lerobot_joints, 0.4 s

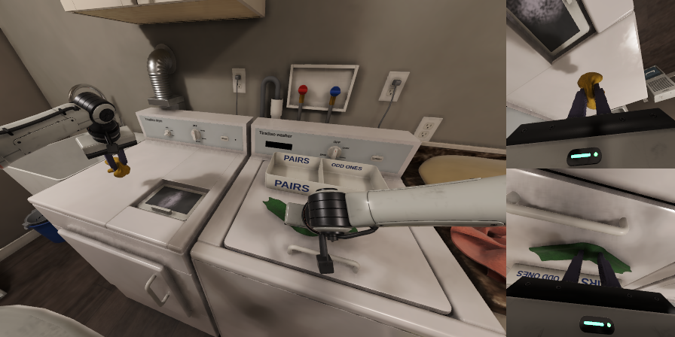R joints 111 7 -120 105 -115 58 -81, 518 22 941, 56 10 -82, -18 98 0, 34. L joints 95 85 -85 85 64 -91 71, 426 678 1021, 13 42 -90, -96 29 0, 17. Torso joints 374. Base. Camera 151 35 1363, 76 33 -56, 40 -92 0
{"right_j1.pos": 110.9, "right_j2.pos": 7.3, "right_j3.pos": -120.2, "right_j4.pos": 104.7, "right_j5.pos": -115.0, "right_j6.pos": 58.5, "right_j7.pos": -81.1, "right_grip.pos": 27, "left_j1.pos": 94.5, "left_j2.pos": 84.8, "left_j3.pos": -85.2, "left_j4.pos": 84.9, "left_j5.pos": 64.4, "left_j6.pos": -91.2, "left_j7.pos": 70.7, "left_grip.pos": 13, "t1.pos": 374.4, "forward.pos": 0.0, "left.pos": 0.0, "turn_left.pos": 0.0}

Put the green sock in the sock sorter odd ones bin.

{"right_j1.pos": 110.8, "right_j2.pos": 7.4, "right_j3.pos": -120.4, "right_j4.pos": 104.7, "right_j5.pos": -114.9, "right_j6.pos": 58.1, "right_j7.pos": -81.7, "right_grip.pos": 19, "left_j1.pos": 99.1, "left_j2.pos": 78.8, "left_j3.pos": -89.4, "left_j4.pos": 92.5, "left_j5.pos": 67.7, "left_j6.pos": -91.7, "left_j7.pos": 71.7, "left_grip.pos": 8, "t1.pos": 373.1, "forward.pos": 0.0, "left.pos": 0.0, "turn_left.pos": 0.0}
